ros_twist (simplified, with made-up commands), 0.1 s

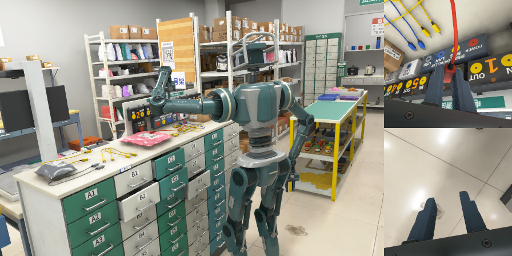R 93 -379 584, -1 -1 -100, 44 90 -1, 34. L 500 310 1268, 47 -19 -86, 37 93 0, 13. Base. Camera -1167 1065 1515, 85 -47 -24, -50 -87 -6

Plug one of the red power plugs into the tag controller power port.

right_twist: {linear: {x: 0.000, y: 0.000, z: 0.000}, angular: {x: 0.00, y: 0.00, z: 0.00}}
right_gripper: {position: 0.034}
left_twist: {linear: {x: 0.032, y: -0.018, z: -0.260}, angular: {x: 0.05, y: 0.13, z: 1.30}}
left_gripper: {position: 0.000}
cmd_vel: {linear: {x: 0.000, y: 0.000}, angular: {z: 0.00}}
